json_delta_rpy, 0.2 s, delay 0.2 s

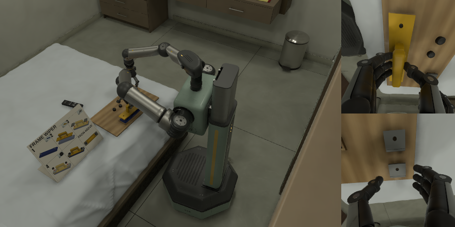R 690 -320 79, 1 -1 -100, 97 -22 1, 68, tips 0 -44 145, 23 42 147, 0 42 147, -23 42 147. L 573 -69 120, -5 -13 -99, 97 -24 -2, 20, tips 0 19 144, 23 -19 146, 0 -18 147, -23 -18 147. Base. Camera -367 1257 1648, 30 -63 -72, -92 -39 -3

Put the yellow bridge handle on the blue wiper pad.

{"left": {"position": {"x": 0.4, "y": 0.4, "z": -9.3}, "grip": 0.04}}
